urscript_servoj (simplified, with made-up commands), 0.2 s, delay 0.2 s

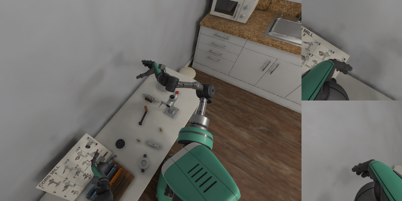R joints 38 100 20 121 60 -90 132, 404 -441 625, 96 6 -27, 6 -100 -2, 96, tips 15 -12 123, 21 106 124, 4 106 125, -13 107 122, -28 104 102. L joints 55 27 -18 119 61 -84 90, 487 30 419, 3 -92 -40, -97 -11 20, 96, tips 15 12 123, 24 -105 124, 6 -106 125, -10 -40 69, -21 -38 61. Torso joints 298. Base. Camera 126 84 1257, 23 -46 -86, -95 -29 -9
right: servoj([0.6715, 1.7388, 0.3512, 2.1042, 1.0454, -1.5752, 2.2956])
right: rq_move(0)
right: set_thumb([0.015, -0.012, 0.123])
right: set_index([0.021, 0.106, 0.124])
right: set_middle([0.004, 0.106, 0.125])
right: set_ring([-0.013, 0.107, 0.122])
right: set_little([-0.028, 0.104, 0.102])
left: servoj([0.9611, 0.4629, -0.3179, 2.0716, 1.0596, -1.4631, 1.5755])
left: rq_move(0)
left: set_thumb([0.015, 0.012, 0.123])
left: set_index([0.024, -0.105, 0.124])
left: set_middle([0.006, -0.106, 0.125])
left: set_ring([-0.010, -0.040, 0.069])
left: set_little([-0.021, -0.038, 0.061])
set_torso([0.298])
set_base([0.000, 0.000, 0.0000])

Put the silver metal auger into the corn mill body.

right: servoj([0.6750, 1.7323, 0.3493, 2.1030, 1.0417, -1.5771, 2.2906])
left: servoj([0.9638, 0.4608, -0.3215, 2.0706, 1.0570, -1.4635, 1.5773])
left: set_index([0.023, -0.106, 0.124])
left: set_ring([-0.010, -0.040, 0.067])
left: set_little([-0.021, -0.039, 0.060])
set_base([0.002, -0.032, -0.1077])
